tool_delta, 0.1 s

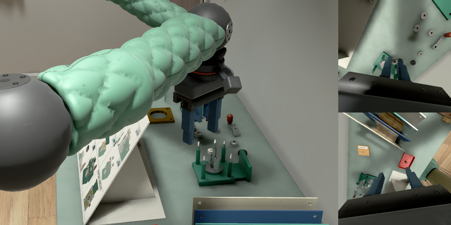R 72 532 939, 0 100 0, -72 0 -70, 58. L 106 711 1339, 0 100 0, 83 0 56, 17. Camera 845, 1 46 89, 100 -2 0

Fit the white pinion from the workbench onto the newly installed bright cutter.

R501500500 L449487479500500508494
